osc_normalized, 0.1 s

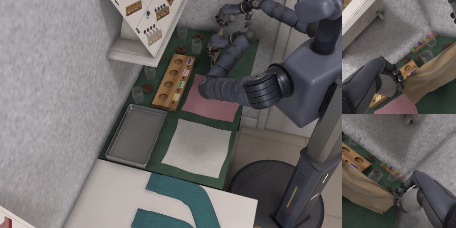R 707 -116 144, 24 21 -95, 71 63 32, 2, tips 14 33 124, 21 46 124, 4 55 124, -13 48 122, -28 49 109. L 572 41 145, 26 18 -95, -78 -54 -32, 0, tips 17 -40 122, 21 -55 124, 4 -47 125, -13 -47 122, -28 -49 109. Base. Camera -475 883 1372, 54 -30 -79, -54 -84 -5

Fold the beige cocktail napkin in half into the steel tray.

[0.005, 0.013, 0.024, 0.016, -0.023, 0.006, 1.00, 0.000, 0.000, 0.000, 0.000, 0.000, 0.000, 0.000, 0.000, 0.000, 0.000, 0.000, 0.000, 0.000, 0.000, 0.000, 0.004, 0.012, 0.024, 0.009, -0.016, -0.001, 1.00, 0.000, 0.000, 0.000, 0.000, 0.000, 0.000, 0.000, 0.000, 0.000, 0.000, 0.000, 0.000, 0.000, 0.000, 0.000, 0.000, 0.000, 0.000]
